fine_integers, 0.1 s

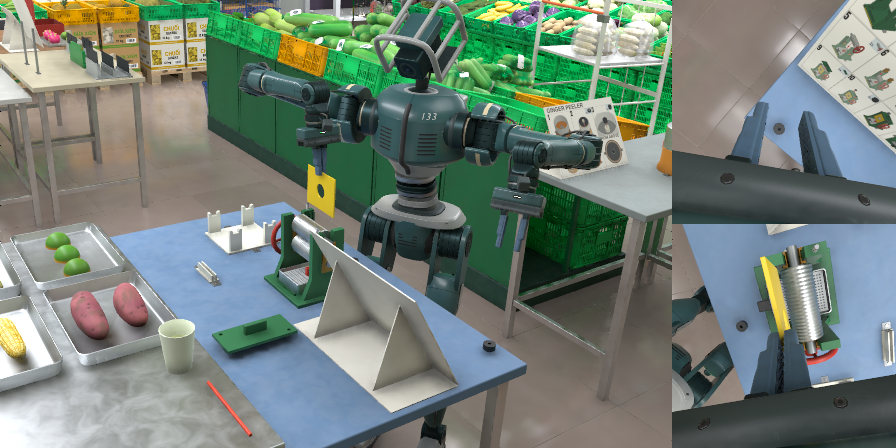R 402 -140 1190, 9 14 -99, 85 -52 0, 3. L 566 416 1165, 43 -1 -90, -4 -100 -1, 31. Base. Camera 2104 705 1861, -83 -39 -40, -43 90 3
40199,-14025,118967,-26635,-14882,-2290,327,56606,41602,116542,30619,-672,6918,3071,0,0,0

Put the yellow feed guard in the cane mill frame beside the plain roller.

39852,-12978,119066,-26626,-14876,-2292,34,56601,41592,116513,30616,-675,6917,3071,-9,1,-3
